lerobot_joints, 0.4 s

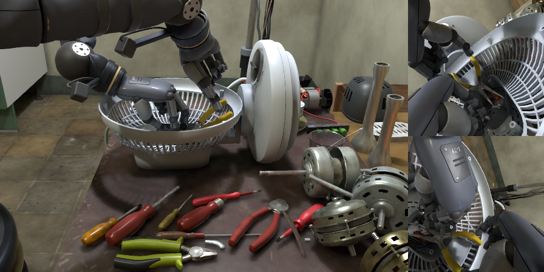R joints 83 6 -84 47 98 -54 -74, 704 42 122, 46 -4 -88, -15 98 -12, 40, tips 15 9 124, 15 85 125, 7 43 74, -10 40 66, -22 40 59. L joints 91 18 -123 97 -161 68 -67, 627 51 50, 39 5 -92, -92 1 -39, 0, tips 14 -40 122, 23 -48 125, 6 -57 125, -10 -41 60, -22 -40 54. Torso joints 350. Camera 666 -646 396, 3 89 -45, 100 -2 2
{"right_j1.pos": 82.9, "right_j2.pos": 5.8, "right_j3.pos": -84.2, "right_j4.pos": 47.4, "right_j5.pos": 98.3, "right_j6.pos": -53.7, "right_j7.pos": -73.7, "right_grip.pos": 42, "right_thumb_x.pos": 15.0, "right_thumb_y.pos": 9.0, "right_thumb_z.pos": 124.0, "right_index_x.pos": 15.1, "right_index_y.pos": 84.8, "right_index_z.pos": 125.2, "right_middle_x.pos": 6.7, "right_middle_y.pos": 43.4, "right_middle_z.pos": 74.2, "right_ring_x.pos": -9.9, "right_ring_y.pos": 40.5, "right_ring_z.pos": 66.0, "right_little_x.pos": -21.6, "right_little_y.pos": 39.6, "right_little_z.pos": 59.1, "left_j1.pos": 90.9, "left_j2.pos": 18.1, "left_j3.pos": -122.7, "left_j4.pos": 97.0, "left_j5.pos": -160.9, "left_j6.pos": 68.3, "left_j7.pos": -67.4, "left_grip.pos": 0, "left_thumb_x.pos": 14.0, "left_thumb_y.pos": -39.8, "left_thumb_z.pos": 122.5, "left_index_x.pos": 22.8, "left_index_y.pos": -48.0, "left_index_z.pos": 124.6, "left_middle_x.pos": 6.0, "left_middle_y.pos": -57.5, "left_middle_z.pos": 125.2, "left_ring_x.pos": -9.5, "left_ring_y.pos": -40.9, "left_ring_z.pos": 60.4, "left_little_x.pos": -21.5, "left_little_y.pos": -40.3, "left_little_z.pos": 54.3, "t1.pos": 349.8}

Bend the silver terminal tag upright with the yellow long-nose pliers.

{"right_j1.pos": 82.4, "right_j2.pos": 4.1, "right_j3.pos": -82.8, "right_j4.pos": 43.7, "right_j5.pos": 100.0, "right_j6.pos": -55.7, "right_j7.pos": -79.2, "right_grip.pos": 58, "right_thumb_x.pos": 15.2, "right_thumb_y.pos": -2.0, "right_thumb_z.pos": 124.1, "right_index_x.pos": 15.1, "right_index_y.pos": 95.0, "right_index_z.pos": 125.4, "right_middle_x.pos": 6.6, "right_middle_y.pos": 43.3, "right_middle_z.pos": 74.2, "right_ring_x.pos": -10.0, "right_ring_y.pos": 40.5, "right_ring_z.pos": 66.1, "right_little_x.pos": -20.9, "right_little_y.pos": 39.7, "right_little_z.pos": 58.6, "left_j1.pos": 89.8, "left_j2.pos": 17.8, "left_j3.pos": -123.2, "left_j4.pos": 95.8, "left_j5.pos": -160.7, "left_j6.pos": 67.2, "left_j7.pos": -67.4, "left_grip.pos": 0, "left_thumb_x.pos": 16.0, "left_thumb_y.pos": -41.5, "left_thumb_z.pos": 122.3, "left_index_x.pos": 22.3, "left_index_y.pos": -46.2, "left_index_z.pos": 123.9, "left_middle_x.pos": 5.7, "left_middle_y.pos": -50.9, "left_middle_z.pos": 123.7, "left_ring_x.pos": -9.6, "left_ring_y.pos": -41.0, "left_ring_z.pos": 60.3, "left_little_x.pos": -21.4, "left_little_y.pos": -40.3, "left_little_z.pos": 54.2, "t1.pos": 349.1}
